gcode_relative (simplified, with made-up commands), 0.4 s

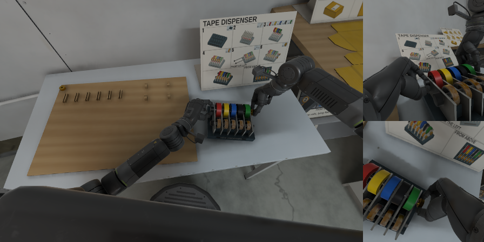R 483 -242 63, -50 12 -86, 87 4 -50, 10, tips 15 28 124, 15 64 125, 7 44 64, -10 41 57, -21 40 52. L 470 -64 65, 48 -65 -59, -79 -3 -61, 7, tips 15 -30 124, 15 -61 125, 7 -44 64, -10 -41 57, -22 -41 51. Base. Head 7 58. Camera 78 7 622, 50 7 -87, 12 -99 -1

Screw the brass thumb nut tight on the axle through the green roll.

T1 G91 G1 X0.3 Y0.3 Z0.6 A-0.1 B3.5 C0.1 S0.0
T1 M100 (middle) 0.1 1.0 -0.6
T1 M100 (ring) -0.8 1.7 -1.9
T1 M100 (little) -0.6 1.7 -0.5
T2 G91 G1 X-1.2 Y-0.4 Z-1.8 A0.4 B-3.6 C-0.1 S0.0
T2 M100 (ring) 0.1 -2.1 -1.4
